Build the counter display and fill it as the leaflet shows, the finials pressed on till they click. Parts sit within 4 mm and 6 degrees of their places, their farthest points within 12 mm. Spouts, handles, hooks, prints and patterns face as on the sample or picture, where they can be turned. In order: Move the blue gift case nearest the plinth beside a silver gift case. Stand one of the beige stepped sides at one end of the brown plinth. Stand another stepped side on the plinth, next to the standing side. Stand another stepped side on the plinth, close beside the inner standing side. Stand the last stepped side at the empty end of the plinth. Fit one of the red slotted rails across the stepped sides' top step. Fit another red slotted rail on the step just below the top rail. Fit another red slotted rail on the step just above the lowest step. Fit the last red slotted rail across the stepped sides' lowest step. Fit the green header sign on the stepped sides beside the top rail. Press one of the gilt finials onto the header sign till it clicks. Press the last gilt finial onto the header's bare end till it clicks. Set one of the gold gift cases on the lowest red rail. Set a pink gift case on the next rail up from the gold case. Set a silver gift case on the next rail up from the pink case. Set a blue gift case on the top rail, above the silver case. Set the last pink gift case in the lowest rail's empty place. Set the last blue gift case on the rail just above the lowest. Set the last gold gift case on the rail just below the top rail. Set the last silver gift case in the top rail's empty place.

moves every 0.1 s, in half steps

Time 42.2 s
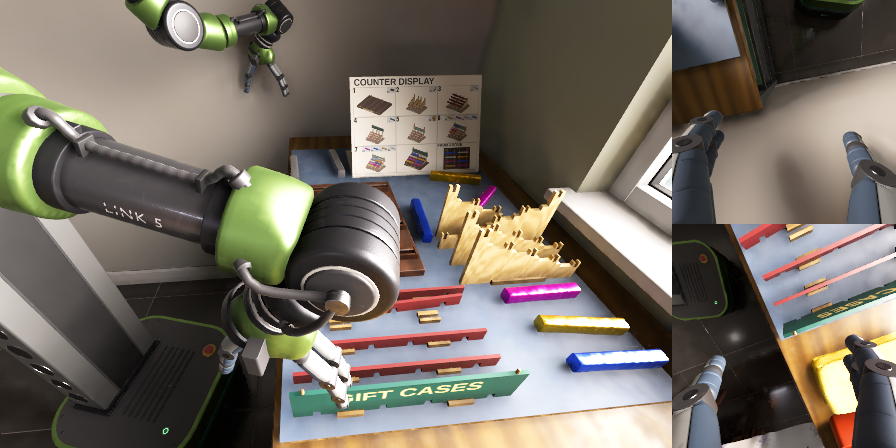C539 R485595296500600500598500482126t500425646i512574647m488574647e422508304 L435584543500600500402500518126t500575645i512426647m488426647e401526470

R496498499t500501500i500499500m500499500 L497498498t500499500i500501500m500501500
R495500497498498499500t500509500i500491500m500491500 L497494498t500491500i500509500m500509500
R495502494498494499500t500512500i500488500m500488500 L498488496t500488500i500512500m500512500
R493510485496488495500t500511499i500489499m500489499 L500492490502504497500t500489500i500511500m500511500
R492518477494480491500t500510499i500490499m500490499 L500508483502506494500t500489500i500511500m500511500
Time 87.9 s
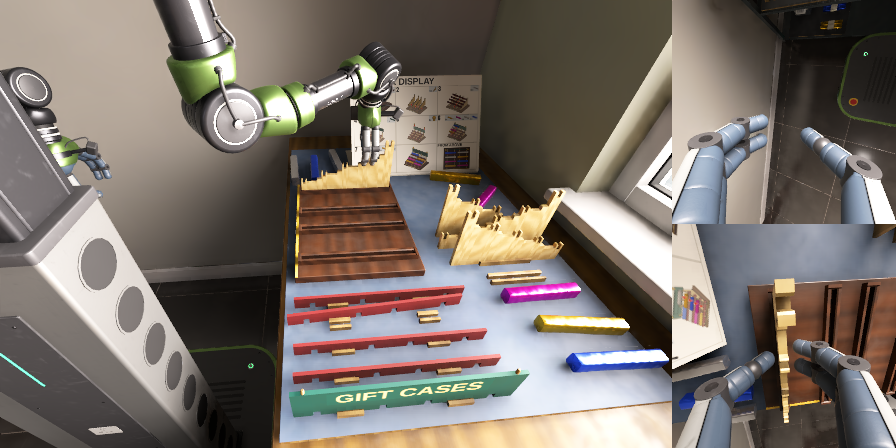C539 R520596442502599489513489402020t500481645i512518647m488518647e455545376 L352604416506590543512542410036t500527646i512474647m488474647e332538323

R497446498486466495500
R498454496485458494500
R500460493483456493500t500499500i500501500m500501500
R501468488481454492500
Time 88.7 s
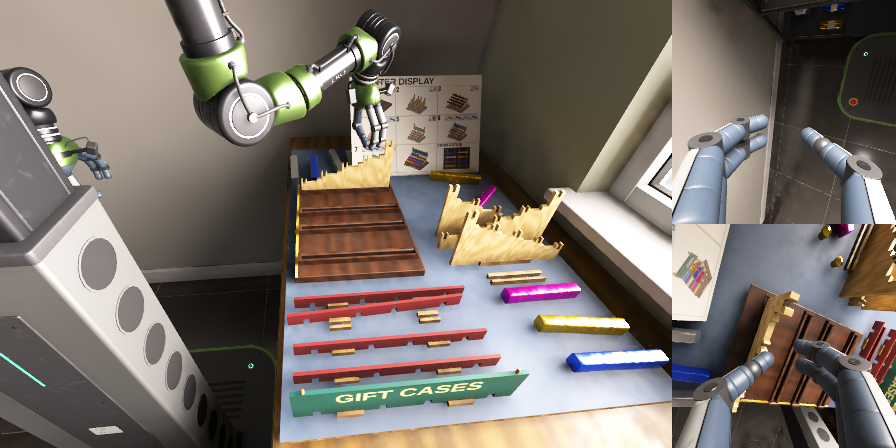C539 R521585439518596477552471420022t500480645i512519647m488519647e458544380 L352604416506590543512542410036t500527646i512474647m488474647e332538323

R514496463485456490500
R516500460485454487500
R520502455488454486500
R524504453488454486500
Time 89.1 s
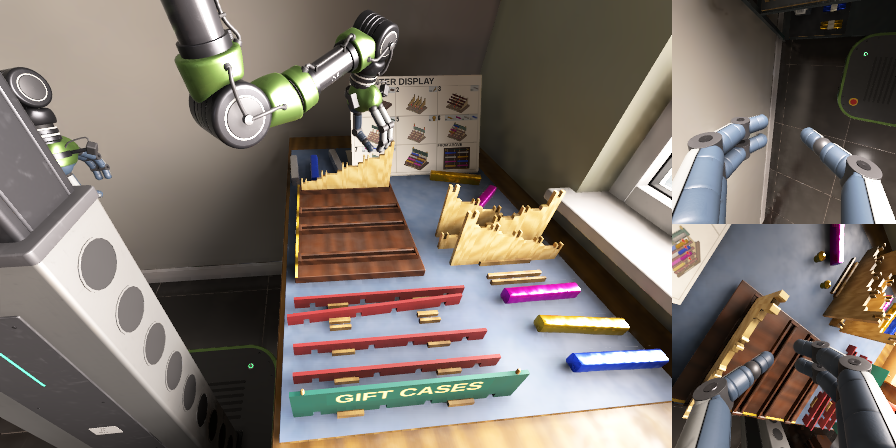C539 R524585433533591476569460440022t500480645i512519647m488519647e456545378 L352604416506590543512542410036t500527646i512474647m488474647e332538323

R525506451488454486500
R526508450489454487500
R527508448490454486500
R529506445492454487500
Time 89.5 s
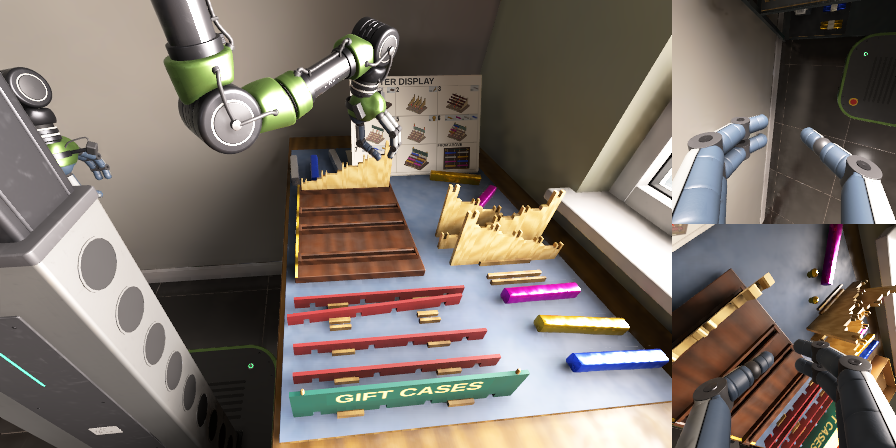C539 R529586425545587481579451462022t500480645i512519647m488519647e453545374 L352604416506590543512542410036t500527646i512474647m488474647e332538323

R531506446492452487500
R532504444493452490500
R534502446493452490500
R537500445494452491500
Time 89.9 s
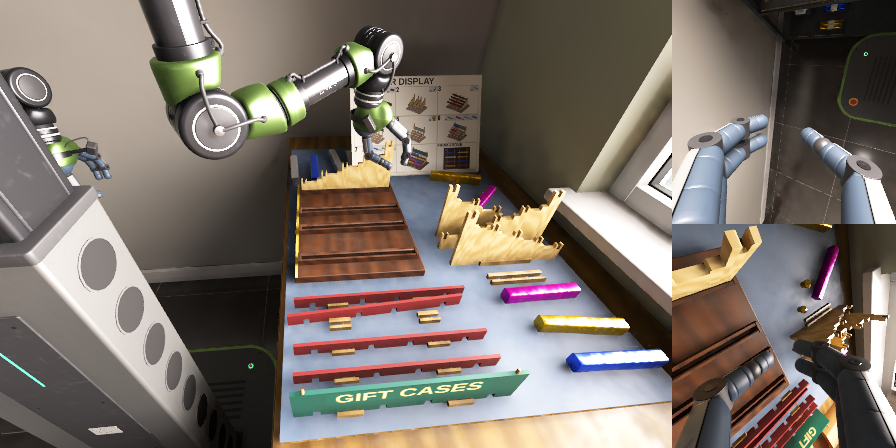C539 R534587418553584490582446483022t500480645i512519647m488519647e449545371 L352604416506590543512542410036t500527646i512474647m488474647e332538323

R538500446494452491500
R540498447495452494500
R540496447493452495500
R543494450493450495500
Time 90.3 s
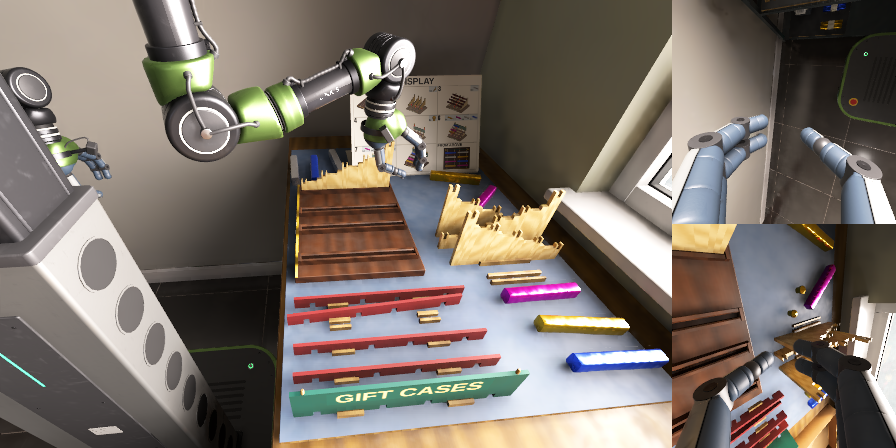C539 R542587408558581504581442509022t500480645i512519647m488519647e448546370 L352604416506590543512542410036t500527646i512474647m488474647e332538323

R545492451493450495500
R546492452492450497500
R548490453492452497500
R550488457491452499500
